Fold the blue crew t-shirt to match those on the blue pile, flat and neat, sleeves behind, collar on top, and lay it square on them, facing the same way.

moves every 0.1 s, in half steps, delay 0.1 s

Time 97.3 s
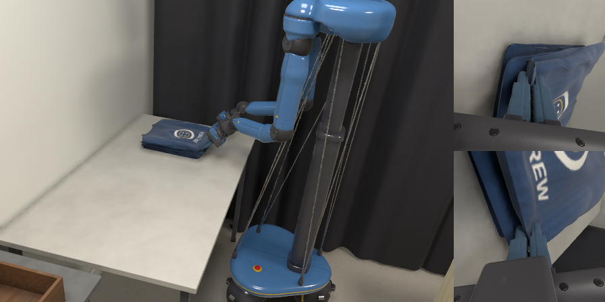C527 R495723745431570515431429515007e611659721 L483723691431571515431429515007e569659620

hold
R500500500500500500521 L500498500500500500521
hold
hold
hold
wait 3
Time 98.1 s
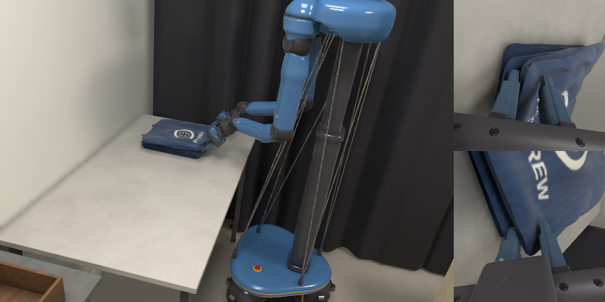C527 R495723745431571515431429515028e611659721 L484723691431571515431429515028e569659620

L500500500
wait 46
L500500500
R499500501
hold
hold
hold
R504498498 L503498500
R507496498 L507498498
R514494496 L514494496
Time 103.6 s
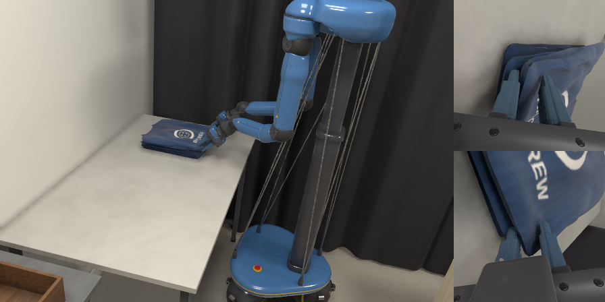C527 R495723745431571515431429515028e612659721 L484723691431571515431429515028e570659620

R522490496499500499500 L520490496
R528486495500500497500 L527486494500500497500
R528480495500500497500 L529480494498500496500
R527472494498500493500 L527472494498500493500
R521462497498500490500 L521464494498500490500
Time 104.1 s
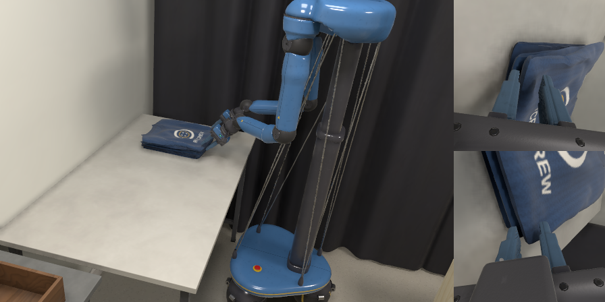C527 R502719744432572515429431515028e618658720 L490719690432572514429431515028e572659615

R517450502498500485500 L515450492498500485500
R514440505494500479500 L512440489494500479500
R506436508494500476500 L504436490494500476500
R496436510496498475500 L492434491496500475500
R484434515496500475500 L480434493496500475500
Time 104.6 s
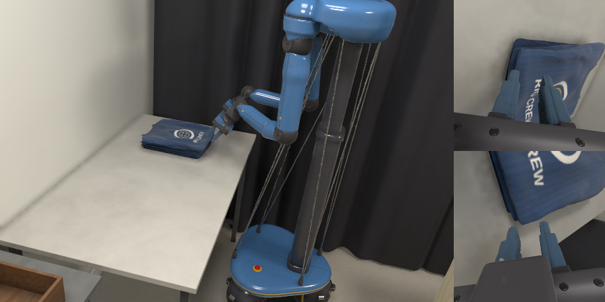C527 R506704745446583512419445518028e613659720 L493703687446583512418445517028e572659617

R471436517494500476500 L468436493494500476500
R462438519494500476500 L456438496494500479500
R456440520496500478500 L450442496494500479500
R452446519496500480500 L448448499495500482500
R450452520498500485500 L449454500495500485500
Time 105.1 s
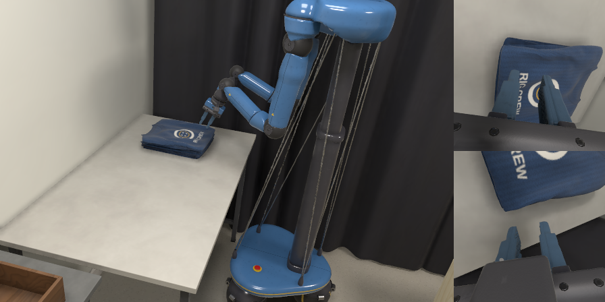C527 R498688749463593508409462520028e593659726 L485688686463593508409462520028e561659628

R453460520498500487500 L449460500498500487500
R452464519498500490500 L448462502498498490500
R449466519499500492500 L446466503498498493500
R446468522498500493500 L444468503498500493500
R445472520498500493500 L439472505498500493500
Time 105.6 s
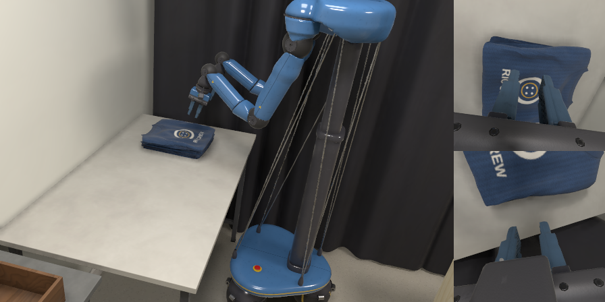C527 R483676756475597506406474520028e566651733 L468676687474597505406474520028e540652641

R443474519500500494500 L439474505500500494500
R444478518500500497500 L444480506498500496500
R450482514500500497500 L449484506500500497500
R457488513 L455486506
R464490511500500500500 L462490504500500500500
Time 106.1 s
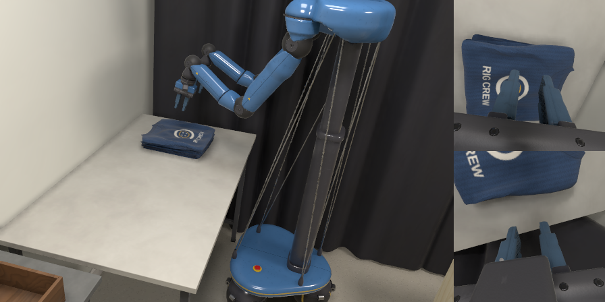C527 R468671761480598504404479521028e551642738 L453671689480598505404479521028e526644647

R471494509 L469494505
R476496509500500500500 L476496503
R485496505 L483496501
R490496502 L490498502500500500500
L496498502
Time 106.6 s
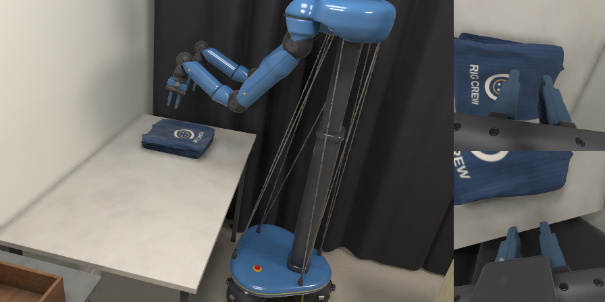C527 R461670763480598504404479521028e546638739 L446670689480598504404479521028e522641649

R500500500
hold
hold
hold
R500506500e500506500 L500506500e500508500
R500518500e500518500 L501518499e500520500
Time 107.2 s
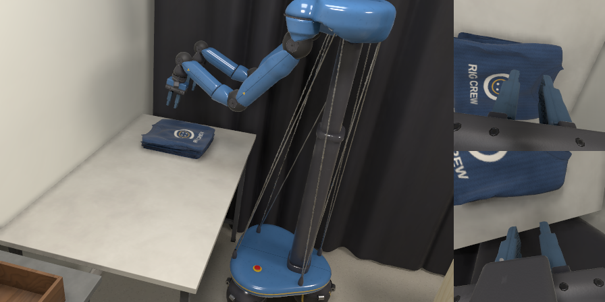C527 R461670763480598504404479521028e546639739 L445670690480598504404479521028e522641649

R500530500e500532500 L501532499e500532500
R500542500e500540500 L500542500e500540500
R500550500e503544500 L500550500e501544499
R500550500e503544500 L500550500e501544499
R500542500e500542500 L500542500e500542500
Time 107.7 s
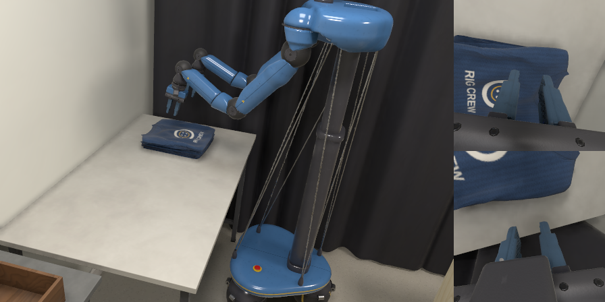C527 R461681763480598504404479521028e546647739 L445681690480598504404479521028e522649649

R501542499e500542500 L500540500e500542500
R501540499e500542500 L501540499e500542500
R501540499e500542500 L501542499e500542500
R500538500e500540500 L500540500e500542500
R500538500e500540500 L500538500e500540500
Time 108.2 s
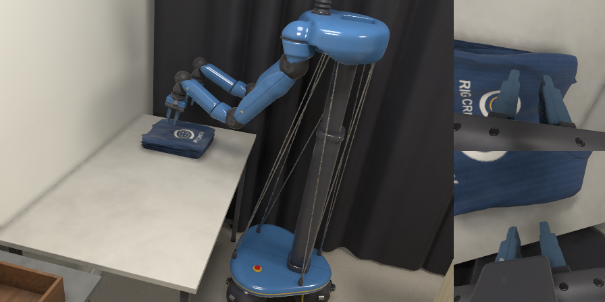C527 R461694763480598504404479521028e546661739 L445694689480598504404479521028e522663648

R500538500e500540500 L500538500e500540500
R500540500e500540500 L500540500e500540500
R500540500e500540500 L501540501e500540500
R500538500e500540500 L501536501e500540500
R500530500e499538501 L501530499e499538501
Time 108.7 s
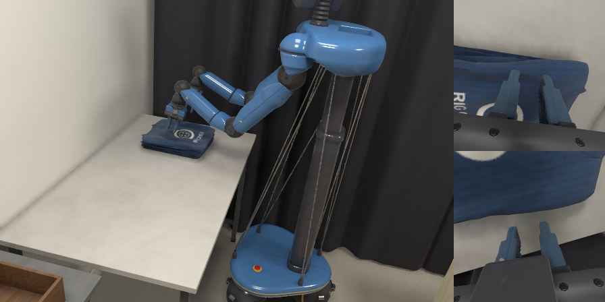C527 R461705763480598504404479521028e546672739 L445705690480598504404479521028e522674649

R500518500e497530500 L501518499e496530502
L500506500
hold
R503500500
hold
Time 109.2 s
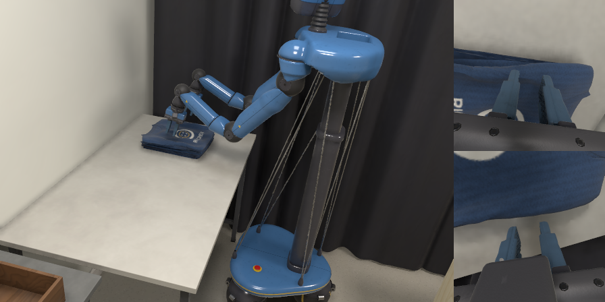C527 R461707763480598504404479521028e546675739 L445707690480598504404479521028e522678649

hold
R497500503500500500540 L496500499500500500540
R493498505500500497540 L491498498500500497540
R486496509498500496540 L484496497498500496540
R481494515498500496540 L476496494500500494537
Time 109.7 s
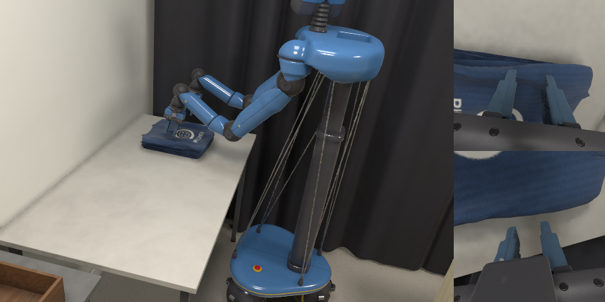C527 R459707764481598504404481521045e543673740 L443707689481598504404481521049e519676649

R473494521498500493527 L467494492498500493500
R466492526498500490500 L460492491498500490500
R465492528498500490500 L457492491498500490500
R466492526499500492500 L457492491499500492500
R466490526499502492500 L457490491499500492500
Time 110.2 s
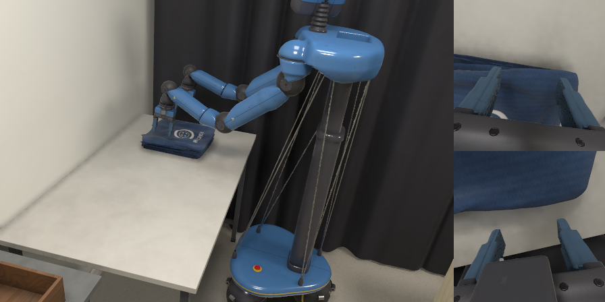C527 R451705771490599502403489521072e532660746 L433705687490599502403489521072e508666651

R466490526499502492500 L458490490497502492500
R472490523498500493500 L465492491498502493500
R478494518497500495500 L474494493500500494500
R487496512498500496500 L481496497
R492496506 L489496498499500499500
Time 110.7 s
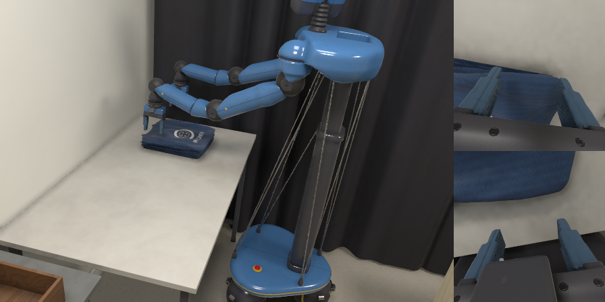C527 R444704776496600500402496522072e523642750 L424703685496600501402496522072e500655652

hold
hold
hold
hold
R500504500 L500502500
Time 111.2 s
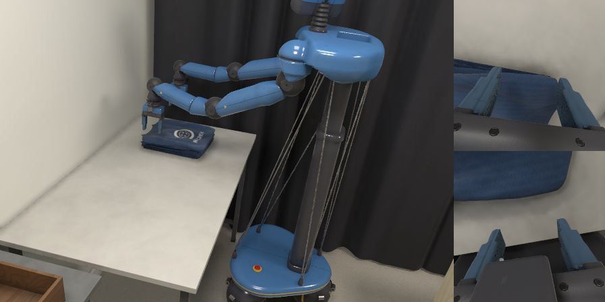C527 R443703777496600500402496521072e521636751 L423703685496600500402496522072e498653652

R500514500e500514500 L500514500e500514500
R500528500e501534499 L500530500e500532500
R501542501e500544500 L500542500e500542500
R500552500e497538500 L500550500e500544500
R500550500e497536500 L500550500e501542499
